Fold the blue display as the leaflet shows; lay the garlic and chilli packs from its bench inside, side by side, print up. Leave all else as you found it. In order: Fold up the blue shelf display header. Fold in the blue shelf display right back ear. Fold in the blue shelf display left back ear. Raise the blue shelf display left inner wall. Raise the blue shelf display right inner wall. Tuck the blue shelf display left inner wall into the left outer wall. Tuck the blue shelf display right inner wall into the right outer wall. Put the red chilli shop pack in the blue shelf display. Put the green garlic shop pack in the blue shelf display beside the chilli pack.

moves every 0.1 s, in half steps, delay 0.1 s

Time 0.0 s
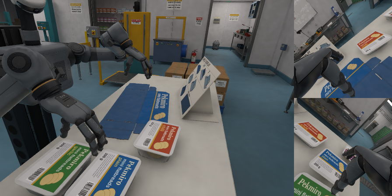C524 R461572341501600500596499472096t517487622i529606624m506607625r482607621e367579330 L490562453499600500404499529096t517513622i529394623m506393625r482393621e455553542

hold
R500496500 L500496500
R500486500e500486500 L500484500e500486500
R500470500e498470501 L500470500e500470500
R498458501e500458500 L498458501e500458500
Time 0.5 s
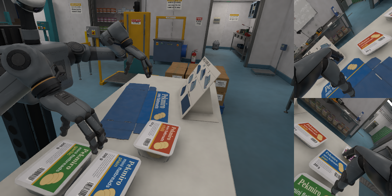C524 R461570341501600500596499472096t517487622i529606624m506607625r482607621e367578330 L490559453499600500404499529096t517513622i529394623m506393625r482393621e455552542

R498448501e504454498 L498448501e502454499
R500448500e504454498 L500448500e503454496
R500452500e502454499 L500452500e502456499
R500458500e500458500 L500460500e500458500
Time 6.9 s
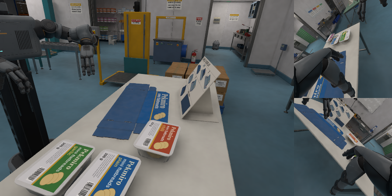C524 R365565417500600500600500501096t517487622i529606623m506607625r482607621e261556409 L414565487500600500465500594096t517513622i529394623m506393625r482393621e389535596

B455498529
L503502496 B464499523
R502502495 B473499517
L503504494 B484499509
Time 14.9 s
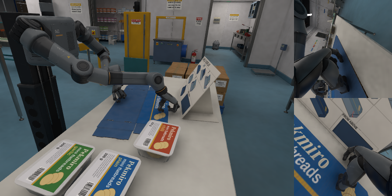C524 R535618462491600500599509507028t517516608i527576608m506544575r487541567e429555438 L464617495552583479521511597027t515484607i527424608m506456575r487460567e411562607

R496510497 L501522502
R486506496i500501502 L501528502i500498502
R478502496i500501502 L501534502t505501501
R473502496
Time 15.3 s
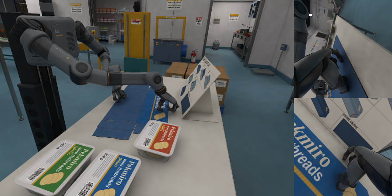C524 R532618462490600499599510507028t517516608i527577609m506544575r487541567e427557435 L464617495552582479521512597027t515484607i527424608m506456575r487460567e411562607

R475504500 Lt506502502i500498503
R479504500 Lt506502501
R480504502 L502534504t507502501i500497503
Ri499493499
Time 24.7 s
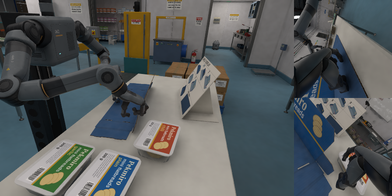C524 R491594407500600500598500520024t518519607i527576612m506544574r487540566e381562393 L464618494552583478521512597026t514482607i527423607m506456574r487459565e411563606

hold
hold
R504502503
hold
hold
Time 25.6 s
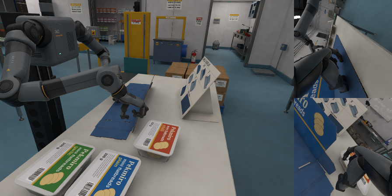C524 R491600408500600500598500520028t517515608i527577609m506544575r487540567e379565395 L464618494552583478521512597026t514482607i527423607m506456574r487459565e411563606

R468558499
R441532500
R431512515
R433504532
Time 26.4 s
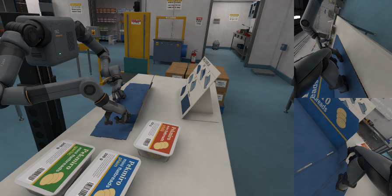C524 R469610419500600500598500519028t517515608i527577609m506544575r487540567e358569398 L464618494552583478521512597026t514482607i527423607m506456574r487459565e411563606

R517502577
R535502572
R549502557
R550504539
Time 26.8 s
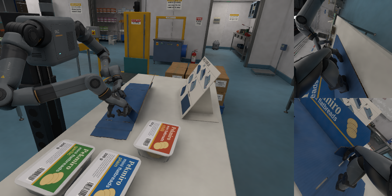C524 R473610435499600500598500519028t517515608i527577609m506544575r487540567e367574403 L464618494552583478521512597026t514482607i527423607m506456574r487459565e411563606

R517504511
R480502484
R460500460
R458494452
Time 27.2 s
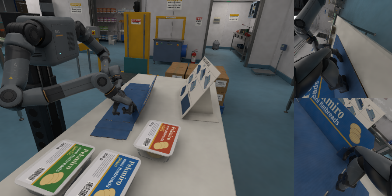C524 R473610436499600500598501520028t517515608i527577609m506544575r487540567e364573402 L464618494552583478521512597026t514482607i527423607m506456574r487459565e411563606

R470468462
R484442475
R494438485
R497452490
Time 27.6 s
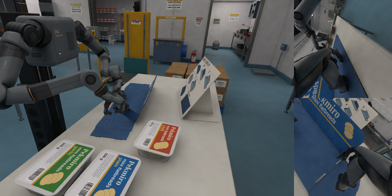C524 R467603429500600500598500520028t517515608i527577609m506544575r487540567e359570399 L464618494552583478521512597026t514482607i527423607m506456574r487459565e411563606

R502474495
hold
R504502500
hold
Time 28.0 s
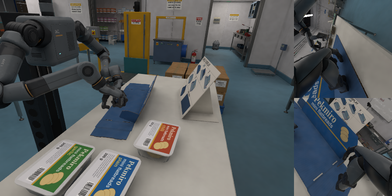C524 R466596428500600500598500520028t517515608i527577609m506544575r487540567e359568397 L464618494552583478521512597026t514482607i527423607m506456574r487459565e411563606

hold
L499510512
R505502502500498500500 L496486514
R505500513500486500500 L495458523502496504500
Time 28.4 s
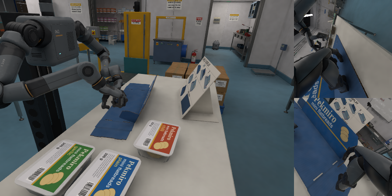C524 R466596428499600500598501520028t517515608i527577609m506544575r487540567e359568397 L464617495551583479521512597027t515482607i527423608m506456574r487459565e411562607

R501500527500474500500 L493434533499490503500m500500501r500500502
R499500539499462498500 L495442546498486505500
R499500548501454497500 L499458553498482508500t500501500
R502502549502452499500 L504466554499480510500
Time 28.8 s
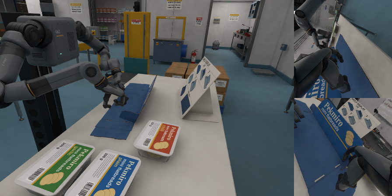C524 R467596434500600500591500541028t517515608i527577609m506544575r487540567e363565394 L463606503549585483513512598027t517484607i527424609m506456575r487459567e406554616

R503504548503452501500 L504468554499480510500
R503502551502450499500 L504468554499480510500
R501502552502450499500 L503468555497480511500
R500502550502452499500 L503468555496480509500
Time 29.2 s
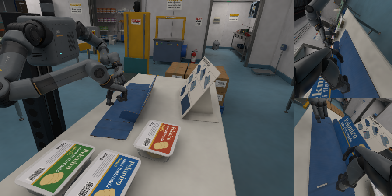C524 R467597445501600501570499571028t517515608i527577609m506544575r487540567e372563392 L463599515545589489497514599028t517484608i527424609m506456575r487459567e400544623

R502502549502452499500 L504468554498480508500
R502502546502454499500 L504468550498482508500e504394525
R501502545502456499500 L505470547499482510500e532346517
R504506550502458499500 L519472560498478513500e515352508
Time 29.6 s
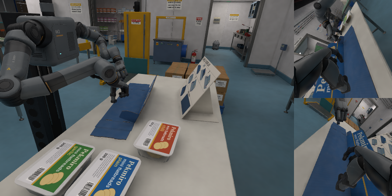C524 R467597456501600501541498591028t517515608i527577609m506544575r487540567e382562394 L464591527540591493482516597028t517484608i527424609m506456575r487459567e400522629

R506512558502460499500 L534474575496470518500
R509516559500470500500 L552480579495466521500
R510520556500482500500 L568486579496466522500
R512526551 L577496574496466522500
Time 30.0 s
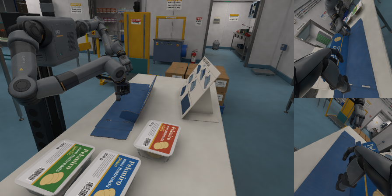C524 R469600468501600502516498599028t517515608i527577609m506544575r487540567e393564399 L472587543528596498458514590028t517484608i527424609m506456575r487459567e399504628

R514528547 L581500570497464524500
R514528542 L583500569497464524500
R512526543 L583500569496464522500
R509528543 L583508557497464520500
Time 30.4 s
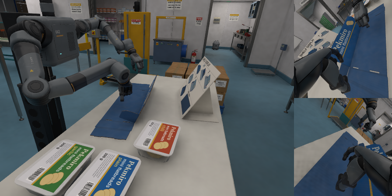C524 R472606478500600502515498599028t517515608i527577609m506544575r487540567e398567405 L489587559511599501434507575028t517484608i527424609m506456575r487459567e404506627

R508534536 L588520541498462517500
R507538521 L586538512498464513500
R505538509 L578556485500468504500
R501538502 L553572476503478501500
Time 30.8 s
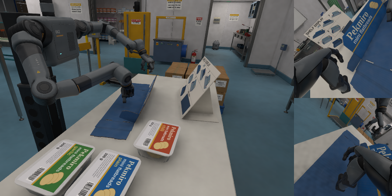C524 R473613485501600502515498599028t517515608i527577609m506544575r487540567e399569410 L507593565499600499417499555028t517484608i527424609m506456575r487459567e417519622

R499538498 L524580482502488499500
R497528499 L488570499
R496522500 L455550513
R496524500 L434530513e457488526
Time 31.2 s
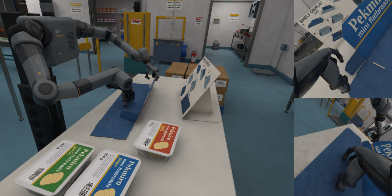C524 R474618484501600502515498599028t518516607i527577609m506544575r487540567e399570410 L511606562498600500413498548028t517484608i527424609m506456575r487459567e420528620

L422518503i500499500
L423508485500500500500
L431502465
R496524502t500499501 L442502447
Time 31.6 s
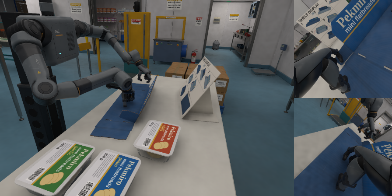C524 R474618484501600501515498599027t517516607i527577609m506544575r487540567e399570411 L496609563500600500412499548028t517484608i527423609m506456575r487459567e410525625

Ri500501501 L458502434
L477504424
L497504420
L516502425
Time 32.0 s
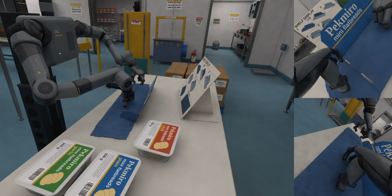C524 R474618484501600501515499599027t517516607i527577608m506544575r487540567e399570411 L485609547499600500412499548028t517484608i527423609m506456575r487459567e410533623

L534502436
L523502467
L500502504
Rt500498502 L480500538
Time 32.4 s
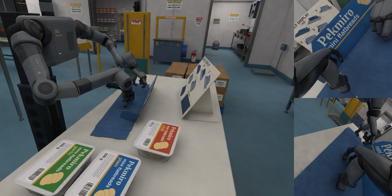C524 R474618484501600501515499599027t517516607i527577608m506544575r487540567e399570411 L489610537499600501412499548028t517484608i527423609m506456575r487459567e415538619

L474498557e464454533
Ri500501502 L478478555e467438532
L487448539e475428525
L495436523
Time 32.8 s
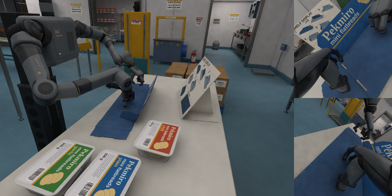C524 R474618484501600501515499599028t517516607i527576609m506544575r487540567e399570411 L483606547500600500412499548028t517484608i527423609m506456575r487459567e408526626

L499444514
L500466509
Ri500502502
Ri500503501 L504500500
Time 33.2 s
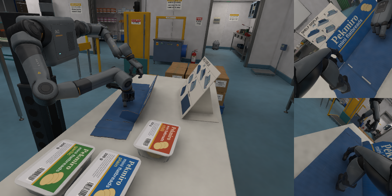C524 R474618484501600501515498599028t517516608i527576609m506544575r487540567e399570411 L482595550499600500412499548028t517484608i527423609m506456575r487459567e406518627

hold
hold
hold
hold
L508504502
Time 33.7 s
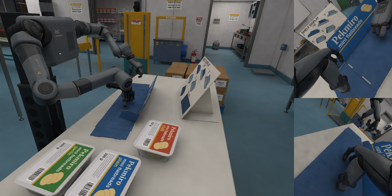C524 R474618484501600501515499599028t517516607i527576609m506544575r487540567e399570411 L482595550499600500412499548028t517484608i527423609m506456575r487459567e406518627

hold
Ri500503501
Ri500503502
Ri500504502
L505502502
L520502512
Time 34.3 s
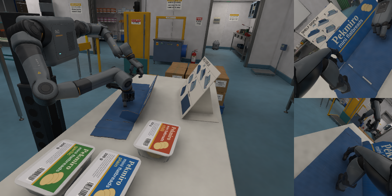C524 R474618484501600501515498599028t517516607i527576609m506544575r487540567e399570411 L483595550499600500412499548028t517484608i527423609m506456575r487459567e406518627

Rt499498503 L538500525
L558498539
L574496549499500498500
L584500550
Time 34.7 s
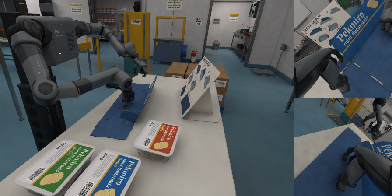C524 R474618484501600501515498599028t517516607i527577609m506544575r487540567e399570411 L492595557499600500412499548028t517484608i527423609m506456575r487459567e408518626

L586504542
Rt500498503 L582518513500498500500
L575534487
Ri500504502 L550554482
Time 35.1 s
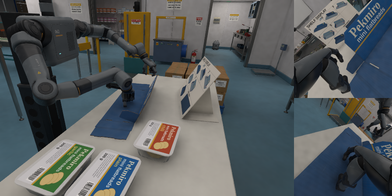C524 R474618484502600501515498599028t517516608i527577609m506544575r487540567e399570411 L509597562500600500412500548028t517484608i527423609m506456575r487459567e415522623

L522566490
L507564496
L498550501
Ri500505502 L481528508
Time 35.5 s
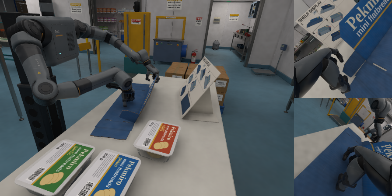C524 R474618484501600501515498599028t517516608i527577609m506544575r487540567e399570411 L513610560500600500412500548028t517484608i527423609m506456575r487459567e421533618

L463510516
L443500517e463470529
L430500509e457466530
L425500491i500501500e454482525
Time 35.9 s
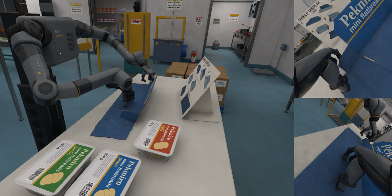C524 R474618484501600501515498599028t517516608i527577609m506544575r487540567e399570411 L501611563501600500412500547029t517484608i527422609m506456575r487459567e413528623

L426500472e459496517
L437502450e475508509
Rt500497503 L451504435i500501500e493522499
L474506423i500501500
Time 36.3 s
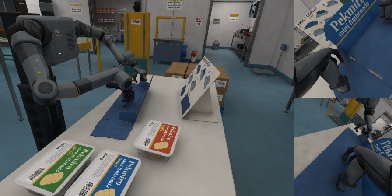C524 R474618484502600501515498599028t517516608i527577609m506544575r487540567e399570411 L488610555501600500412501547028t517484608i527423609m506456575r487459567e407528626

L494504417
L516502421
L528502435
hold
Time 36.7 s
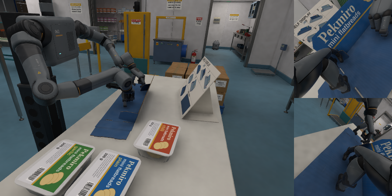C524 R474618484501600501515498599028t517515608i527577609m506544575r487540567e399570411 L487610539500600500412500547028t517484608i527424609m506456575r487459567e412539621

L502502504
L484502538
L475496559
Rt500498504 L479470554
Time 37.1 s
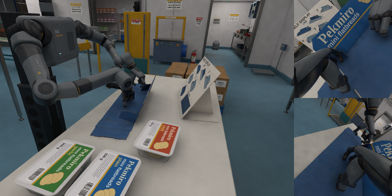C524 R474618484501600501515498599028t517515608i527577609m506544575r487540567e399570411 L485610543500600500412500548028t517484608i527424609m506456575r487459567e410537622

L488442536
L494438522
L498448513i500499500
L501472506
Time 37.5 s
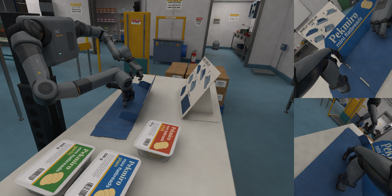C524 R474618484501600501515498599029t517515608i527578609m506544575r487540567e399570411 L482597549500600500412500548028t517484608i527424609m506456575r487459567e406523627

Ri500503501 L504492503
hold
Rt500499502i500502501
Rt500503500i500498500m500500499r500500499
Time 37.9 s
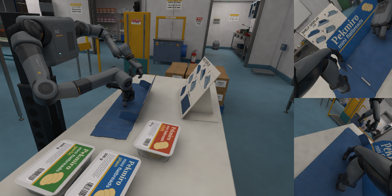C524 R474618485501600501515499599029t517515608i527578609m506544575r487540567e399570411 L482596549500600500412500548028t517484608i527423609m506456575r487459567e405522627

R497524499t500505500i499496499m500500497r500500497
R497506499t500504500
R496482500m500500497r500500497 L504500500
R499442503t501498501i500502501m500500502r500500502
R500408500 L501496502
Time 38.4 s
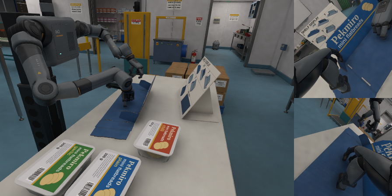C524 R473615484500600502515498599023t517519608i526574608m506544572r487540564e399569409 L483596549500600500412500548028t517484608i527423609m506456575r487459567e405522627

R497410495t500497500 L496494502500502500500
R497450495i500501500
hold
hold
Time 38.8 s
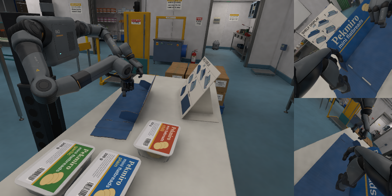C524 R473601484501600502515498599028t517516608i527577609m506544575r487540566e401566407 L483595549500600500412500548028t517484608i527423609m506456575r487459567e405521627

R498468496 L500498500500502500500
R494438489503500501500 L497496504499506498500
R491438459503502501500 L498496513497516499500
R487456425503504501500 L498496522497528499500
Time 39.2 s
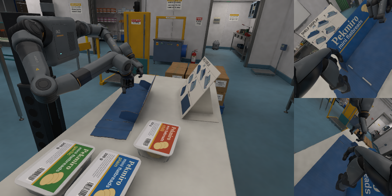C524 R473592482501600503515497599028t517516608i527577609m506544575r487540566e401563404 L483595550500600499414501552028t517484608i527423609m506456575r487459567e405518627

R484478404504504500500 L501496527496536497500
R483496398504504500500 L502496529496540497500
R484506395504506500500 L504496532496540497500
R484508395503506501500 L503496535495540498500
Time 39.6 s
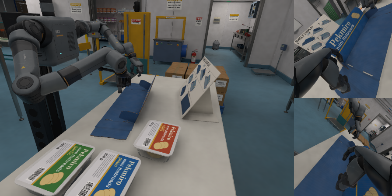C524 R469588462502600506519494598028t517516608i527577609m506544575r487540566e388560394 L483594556502600497431504572028t517484608i527423609m506456575r487459567e404509627

R485508397503504501500 L502498533495542498500
R483508398503504501500 L500496530495542498500
R483508398504506500500 L502496529496542500500
R484506395504506500500 L500496530496542500500
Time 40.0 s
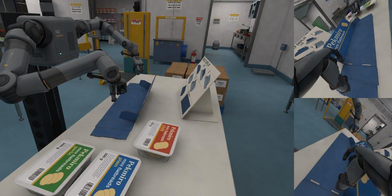C524 R466590439503600509522491597028t517516608i527577609m506544575r487540566e376556388 L484593563502600492456508589028t517484608i527423609m506456575r487459567e405508627

R485506397503504501500 L500496530495542498500
R483508398503504501500 L501498531495540498500
R484516399503506501500 L503506530497540499500
R485526406503506501500 L503520530497536499500
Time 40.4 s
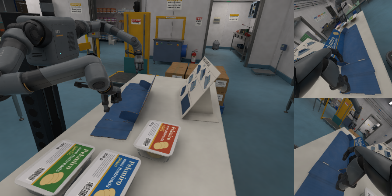C524 R463591416503599512526487596028t517516608i527577609m506544575r487540566e369553385 L484592569501599488484512598028t517484608i527423609m506456575r487459567e408514626

R489554429 L504550528497526499500
R492578452500500500500 L502576524498514501500
R497574474500500500500 L501574518
R500554487 L502556512
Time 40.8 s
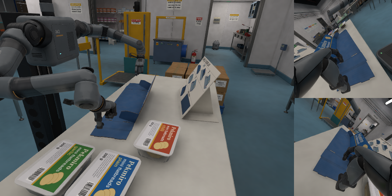C524 R460604402504599514528486595028t517516608i527577609m506544575r487540566e369556387 L485604575499599485501515599028t517484608i527423609m506456575r487459567e412524624

R498528496 L501530506502500499500
R497510499
hold
R500500500
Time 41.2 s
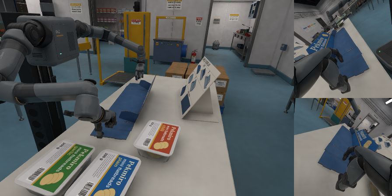C524 R460609401504599513528486595028t517516608i527577609m506544575r487540566e369557388 L485609576500599486501514599028t517484608i527423609m506456575r487459567e412526624

hold
hold
R498498501 L498498501
R496496500 L496496500
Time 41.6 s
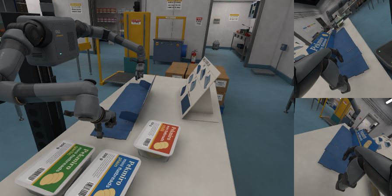C524 R460609401504599513528486595028t517516608i527577609m506544575r487540566e369557388 L485609576500599486501514599028t517484608i527423609m506456575r487459567e412526624

hold
hold
hold
R503516501 L501516502
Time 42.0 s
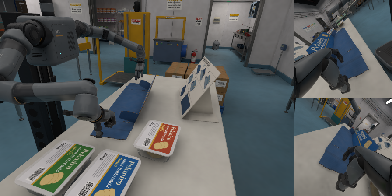C524 R460609401504599513528486595028t517516608i527577609m506544575r487540566e369557388 L484609576500599486501514599028t517484608i527423609m506456575r487459567e412526624

R503530501 L501530502e506514494
R503538501 L502538499e511516492
R503536501 L503536501
R500532500499500498500 L500534500
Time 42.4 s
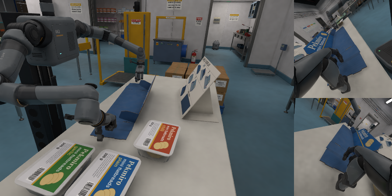C524 R460614402504599513528486595028t517516608i527577609m506544575r487540566e370559389 L485614576500599486501514599028t517484608i527423609m506456575r487459567e413528623

R500524500 L500526500
R498514501 L499514498
R498514501
hold
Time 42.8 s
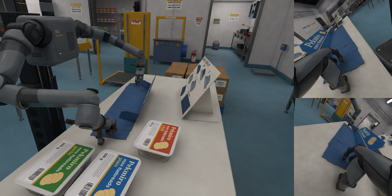C524 R460618401505599512528487595027t517516607i527577609m506544575r487540566e370560390 L485618576500599486501514599028t517484607i527423609m506456575r487459567e414531622

hold
R502510508t500498501 L501508493t500501501
R504508516 L500508487
R508506523 L500506479
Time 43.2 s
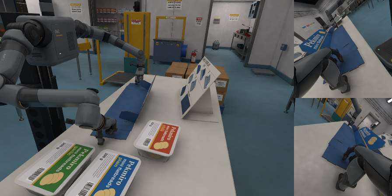C524 R460618402504599512528488595028t517516608i527577609m506544575r487540566e370560390 L485618575500599487501513599028t517484607i527423609m506456575r487459567e414531622

R509504525 L502506478
R508502523t501500501 L502504478
R506500519 L500504484
L501504488
